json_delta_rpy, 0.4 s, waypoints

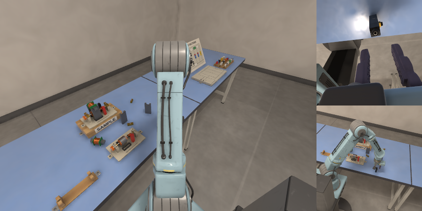R 327 -347 858, 0 0 -100, 10 -99 1, 34. Base. Camera -4 121 1457, 50 -57 -65, -75 -66 0

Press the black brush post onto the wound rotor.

{"arm": {"position": {"x": 12.8, "y": 0.6, "z": -6.0}, "rotation": {"roll": -0.1, "pitch": 0.0, "yaw": -0.2}}, "base": {"forward": -0.1, "left": -0.2, "turn_left": 0.0}}
